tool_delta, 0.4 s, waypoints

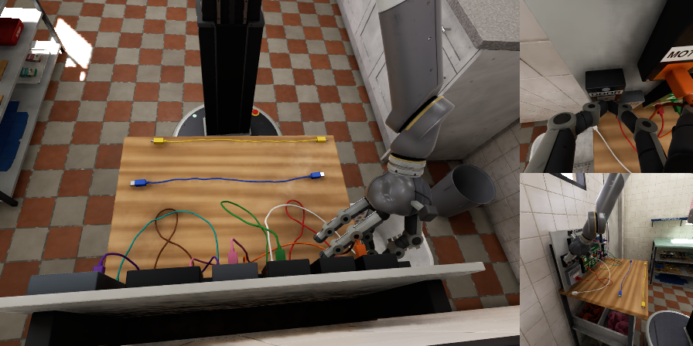R 312 570 135, 0 73 -68, -100 4 5, 0, tips 0 -9 174, 30 124 158, 0 10 180, -30 124 157. Camera 1565, 10 88 47, 99 -11 0

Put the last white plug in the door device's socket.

R501501503500500500500t500505500i500500500m500488496r500500500
